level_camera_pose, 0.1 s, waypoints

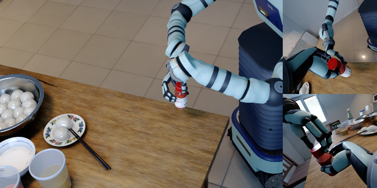R -11 1073 1070, 44 34 -83, -88 -1 -47, 36, tips 11 13 105, 17 61 105, 3 62 105. L -8 1027 1066, -3 100 0, 31 1 -95, 34, tips 17 -15 105, 18 -64 106, 2 -58 105. Camera 1188, -10 70 71, 99 14 0
R497768517544534417412499453036t500500500i500500500m500500500 L498757517497600500531501405034t500500500i500500500m500500500

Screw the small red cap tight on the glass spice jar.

R497768517545534417412500452021t505525494i500486497m500493498 L498757517497600500532501405050t498508500i500490500m501486500
